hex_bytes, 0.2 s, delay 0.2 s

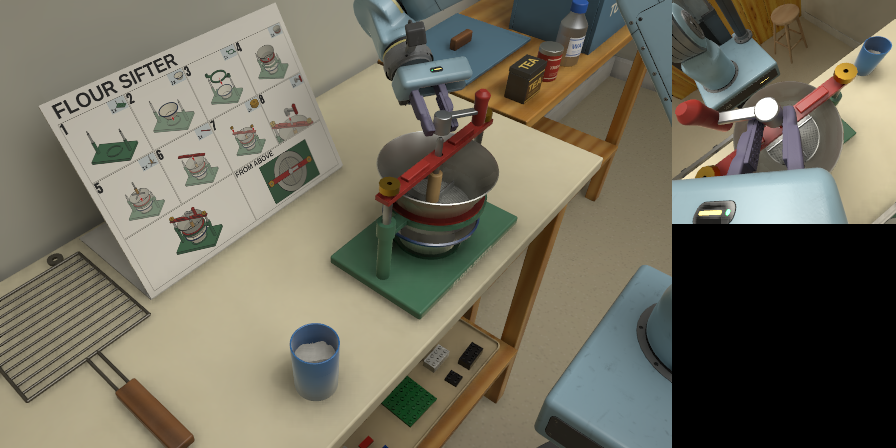R 128 468 698, 28 46 -84, -95 0 -32, 22. Camera 1509, 0 68 73, 100 0 0

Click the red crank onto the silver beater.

7A07F78448037E5802FFF
